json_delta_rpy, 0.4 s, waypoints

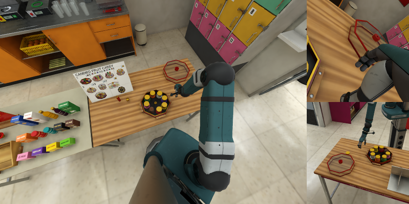R 477 352 102, 0 0 -100, 78 62 0, 66, tips 15 6 125, 21 87 125, 4 87 125. Base. Head 40 66. Camera -14 212 927, 31 26 -91, 64 -77 0

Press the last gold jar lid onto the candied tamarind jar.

{"arm": {"position": {"x": 141.6, "y": -18.4, "z": -14.8}, "rotation": {"roll": 0.0, "pitch": -0.2, "yaw": -9.0}, "thumb": {"thumb_x": -0.2, "thumb_y": -0.7, "thumb_z": 0.0}, "index": {"index_x": 0.0, "index_y": 0.2, "index_z": 0.0}, "middle": {"middle_x": 0.2, "middle_y": 0.6, "middle_z": -0.1}}}
